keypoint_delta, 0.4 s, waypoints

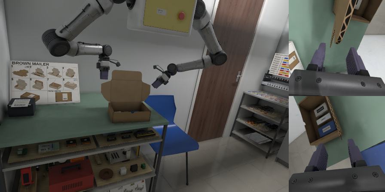R 119 311 1221, -64 72 -26, -12 24 96, 46. L -231 272 1110, 8 97 -22, 39 -23 -89, 47. Base. Camera 1332, 4 31 95, 99 -13 0

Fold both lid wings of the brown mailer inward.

R500500500501499495499501503 L494503514496499497504500500 B500500500
